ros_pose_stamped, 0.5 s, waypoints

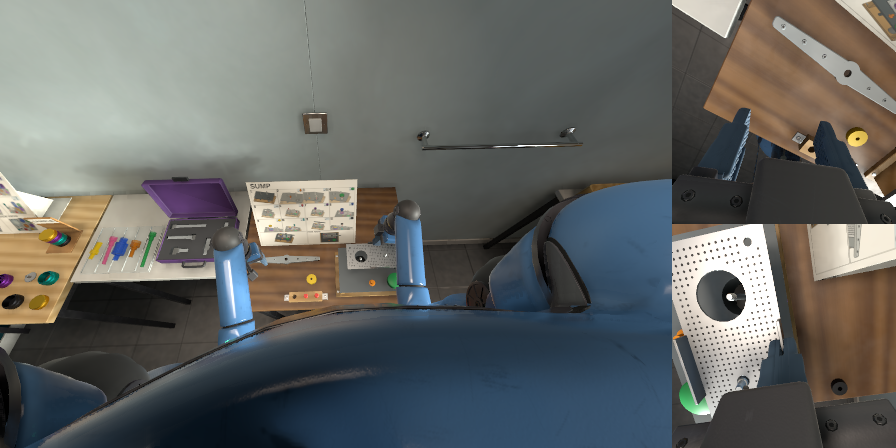R 396 -245 146, 4 24 -97, 98 -18 0, 2. L 401 216 160, 0 0 -100, 19 -98 0, 65. Base. Camera 93 -14 952, 45 -10 -89, -22 -98 0
right_pose: {position: {x: 0.3963, y: -0.2449, z: 0.1460}, orientation: {x: -0.764, y: -0.633, z: -0.095, w: 0.081}}
right_gripper: {position: 0.0020}
left_pose: {position: {x: 0.4005, y: 0.2155, z: 0.1603}, orientation: {x: 0.995, y: 0.096, z: -0.001, w: 0.002}}
left_gripper: {position: 0.0649}
base: {forward: 0.0000, left: 0.0000, turn_left: 0.000}

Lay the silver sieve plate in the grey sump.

right_pose: {position: {x: 0.3963, y: -0.2449, z: 0.1040}, orientation: {x: -0.768, y: -0.629, z: -0.097, w: 0.078}}
right_gripper: {position: 0.0004}
left_pose: {position: {x: 0.4010, y: 0.2163, z: 0.1601}, orientation: {x: 0.996, y: 0.091, z: 0.000, w: 0.002}}
base: {forward: 0.0004, left: 0.0002, turn_left: 0.000}
